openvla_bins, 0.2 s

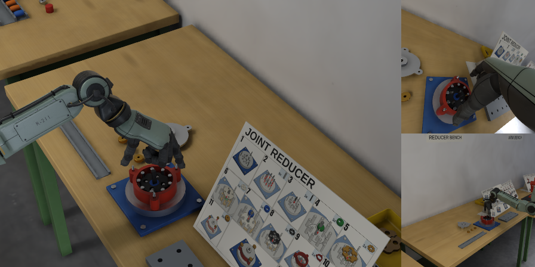R -115 69 1491, 0 76 65, 100 5 -5, 83, tips 19 -13 147, 20 125 148, 8 52 90, -14 48 80. Base. Camera 1975, 0 -76 -66

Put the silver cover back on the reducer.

129 125 131 128 127 127 172 128 131 128 127 122 129 128 128 128 128 128 128 128 128 128
